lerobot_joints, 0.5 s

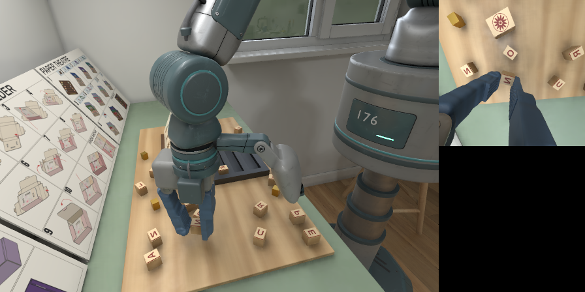R joints 1 61 84 1 35 -51, 656 -11 55, 0 0 -100, -76 65 0, 23. Torso joints 299. Base. Camera 768 242 381, -44 -74 -51, -84 53 -4
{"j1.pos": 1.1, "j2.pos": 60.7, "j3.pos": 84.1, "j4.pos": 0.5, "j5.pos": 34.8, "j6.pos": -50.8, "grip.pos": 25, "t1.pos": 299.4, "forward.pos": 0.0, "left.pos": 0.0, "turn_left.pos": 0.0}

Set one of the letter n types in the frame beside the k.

{"j1.pos": 7.2, "j2.pos": 55.4, "j3.pos": 92.8, "j4.pos": 4.9, "j5.pos": 32.0, "j6.pos": -13.8, "grip.pos": 15, "t1.pos": 299.4, "forward.pos": 0.0, "left.pos": 0.1, "turn_left.pos": 0.0}
